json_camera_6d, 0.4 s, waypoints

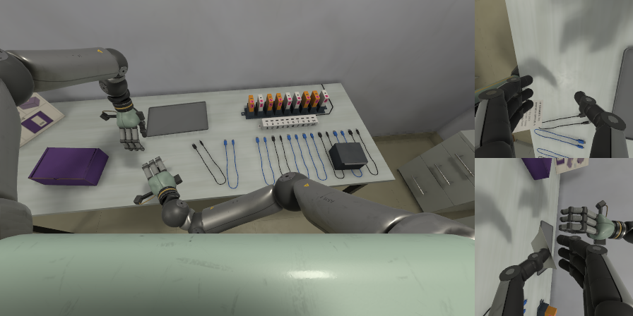R -299 33 681, -53 -53 66, -18 -69 -70, 13, tips 0 -16 145, 23 14 146, 0 15 147, -23 14 147. L -397 -71 759, -1 71 70, 1 -70 71, 68, tips 0 43 145, 23 -42 147, 0 -42 147, -23 -42 147. Base. Head 0 60. Camera 802, 0 -50 -87
{"right": {"position": [-0.299, 0.033, 0.681], "rotation": [-0.827, 0.489, -0.277, -0.177, -0.694, -0.698], "gripper": 0.013, "thumb": [0.000, -0.016, 0.145], "index": [0.023, 0.014, 0.146], "middle": [0.000, 0.015, 0.147], "ring": [-0.023, 0.014, 0.147]}, "left": {"position": [-0.397, -0.071, 0.759], "rotation": [-1.000, -0.013, 0.006, 0.013, -0.699, 0.715], "gripper": 0.068, "thumb": [0.000, 0.043, 0.145], "index": [0.023, -0.042, 0.147], "middle": [0.000, -0.042, 0.147], "ring": [-0.023, -0.042, 0.147]}, "base": [0.000, 0.000, 0.000], "head": [0.000, 1.048]}

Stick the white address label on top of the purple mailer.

{"right": {"position": [-0.299, 0.033, 0.681], "rotation": [-0.825, 0.491, -0.281, -0.176, -0.695, -0.697], "gripper": 0.013, "thumb": [0.000, -0.016, 0.145], "index": [0.023, 0.014, 0.146], "middle": [0.000, 0.015, 0.146], "ring": [-0.023, 0.014, 0.146]}, "left": {"position": [-0.397, -0.071, 0.759], "rotation": [-1.000, -0.014, 0.004, 0.013, -0.699, 0.715], "gripper": 0.068, "thumb": [0.000, 0.044, 0.145], "index": [0.023, -0.042, 0.147], "middle": [0.000, -0.043, 0.146], "ring": [-0.023, -0.042, 0.147]}, "base": [0.001, 0.006, 0.000], "head": [0.003, 1.046]}
